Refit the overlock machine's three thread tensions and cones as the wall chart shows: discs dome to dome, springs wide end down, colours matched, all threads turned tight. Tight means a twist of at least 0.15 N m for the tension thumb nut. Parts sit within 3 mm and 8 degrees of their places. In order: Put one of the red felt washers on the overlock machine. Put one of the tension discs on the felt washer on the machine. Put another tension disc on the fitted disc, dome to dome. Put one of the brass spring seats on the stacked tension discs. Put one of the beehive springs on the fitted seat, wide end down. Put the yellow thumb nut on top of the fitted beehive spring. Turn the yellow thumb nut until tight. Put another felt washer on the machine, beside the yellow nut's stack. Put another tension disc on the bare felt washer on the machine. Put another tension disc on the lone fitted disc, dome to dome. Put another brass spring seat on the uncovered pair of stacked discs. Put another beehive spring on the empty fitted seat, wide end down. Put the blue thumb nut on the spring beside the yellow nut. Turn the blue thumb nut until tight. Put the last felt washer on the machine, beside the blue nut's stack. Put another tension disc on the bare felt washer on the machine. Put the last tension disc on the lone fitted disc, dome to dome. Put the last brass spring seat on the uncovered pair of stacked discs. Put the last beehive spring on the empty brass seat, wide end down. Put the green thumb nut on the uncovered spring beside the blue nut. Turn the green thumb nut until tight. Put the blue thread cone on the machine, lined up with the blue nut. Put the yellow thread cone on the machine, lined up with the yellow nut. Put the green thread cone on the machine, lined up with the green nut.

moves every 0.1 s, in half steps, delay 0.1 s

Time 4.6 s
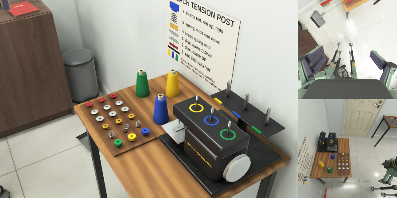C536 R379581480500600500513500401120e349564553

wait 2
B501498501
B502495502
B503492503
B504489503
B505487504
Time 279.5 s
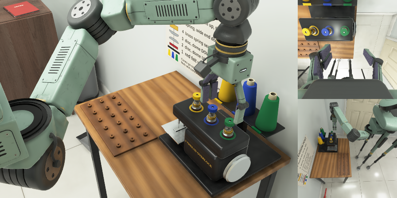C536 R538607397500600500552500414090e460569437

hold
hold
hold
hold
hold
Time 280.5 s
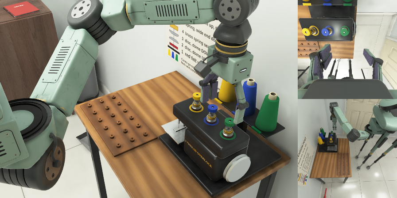C536 R538607397500600500552500414090e460569437

done
